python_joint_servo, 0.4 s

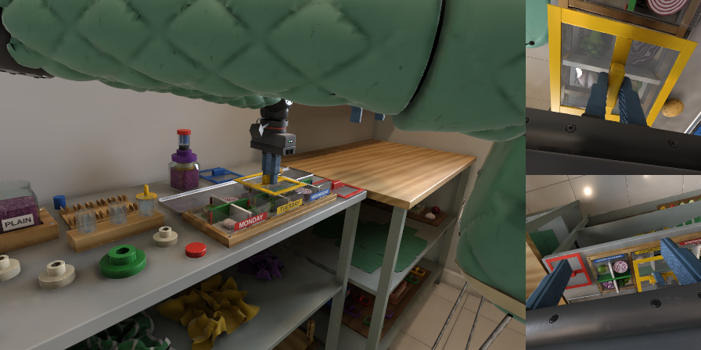R joints 99 38 -78 144 -72 95 -73, 411 -61 1109, 0 0 -100, 0 100 0, 110. L joints 93 35 -100 122 88 -82 -3, 608 31 929, 0 1 -100, 100 0 0, 15. Torso joints 646. Base. Camera 112 603 1164, 65 -71 -29, -72 -69 6
right.servo_j([1.722, 0.659, -1.364, 2.508, -1.263, 1.652, -1.268])
right.gripper.move(0.110)
left.servo_j([1.631, 0.606, -1.747, 2.125, 1.533, -1.432, -0.050])
left.gripper.move(0.015)
torso.move(0.646)
base.move(0.000, 0.000, 0.000)

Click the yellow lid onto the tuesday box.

left.servo_j([1.630, 0.602, -1.747, 2.123, 1.532, -1.433, -0.047])
left.gripper.move(0.000)
